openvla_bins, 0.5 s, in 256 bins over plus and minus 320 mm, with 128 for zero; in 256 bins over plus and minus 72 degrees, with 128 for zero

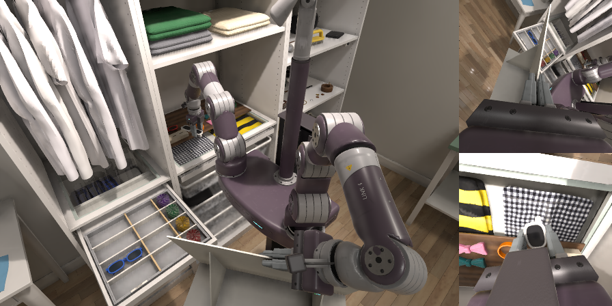R -175 -114 1452, 3 78 63, -55 54 -64, 41. L 83 210 526, -61 26 75, 16 -88 44, 7. Base. Camera 959, -4 -78 -63

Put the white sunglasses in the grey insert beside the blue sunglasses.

158 152 97 125 76 87 84 128 128 128 128 128 128 0 128 128 128
